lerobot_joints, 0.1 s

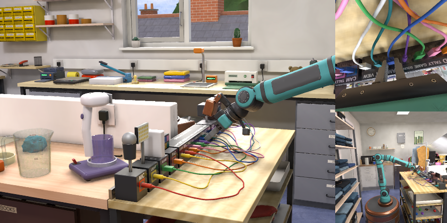R joints -9 -12 123 20 25 -27, 657 125 52, 66 25 -70, -35 94 0, 19. Base. Camera -344 1385 471, 68 -70 -19, -72 -69 -3
{"j1.pos": -8.8, "j2.pos": -11.6, "j3.pos": 123.3, "j4.pos": 20.4, "j5.pos": 24.9, "j6.pos": -26.8, "grip.pos": 17, "forward.pos": 0.0, "left.pos": 0.0, "turn_left.pos": 0.0}

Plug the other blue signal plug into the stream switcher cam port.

{"j1.pos": -8.9, "j2.pos": -11.6, "j3.pos": 123.4, "j4.pos": 19.4, "j5.pos": 24.7, "j6.pos": -26.0, "grip.pos": 31, "forward.pos": -0.1, "left.pos": 0.0, "turn_left.pos": 0.0}
